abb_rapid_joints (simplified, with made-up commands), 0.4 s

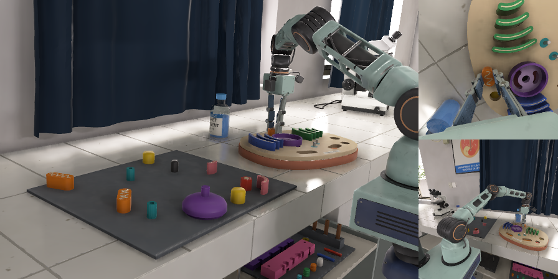R joints 10 62 -48 55 43 77 53, 597 -326 67, 0 0 -100, -98 20 0, 27. Torso joints 437. Base. Camera -204 952 400, 63 -73 -25, -75 -66 5
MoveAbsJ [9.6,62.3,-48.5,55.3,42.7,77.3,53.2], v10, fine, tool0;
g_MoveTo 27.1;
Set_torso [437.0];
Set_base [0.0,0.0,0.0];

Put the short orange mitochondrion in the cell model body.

MoveAbsJ [9.5,62.4,-48.4,55.5,42.7,77.0,53.1], v10, fine, tool0;
g_MoveTo 17.6;
Set_base [-0.2,0.1,0.0];
